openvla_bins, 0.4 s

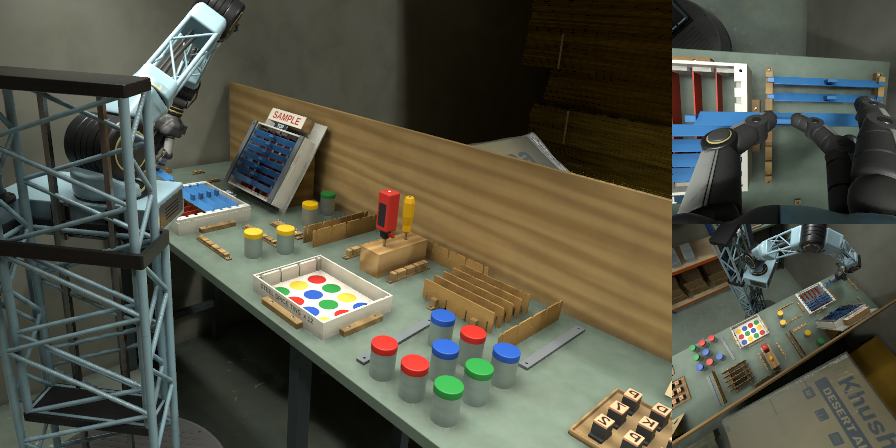R -622 -213 1928, -39 90 17, -62 -40 68, 17, tips 0 -21 176, 30 100 175, 0 19 178, -30 101 174. Base. Camera 672, 6 -93 -37

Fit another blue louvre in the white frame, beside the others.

175 152 77 126 128 130 3 128 128 128 128 128 128 128 128 128 128 128 128 128 128 128
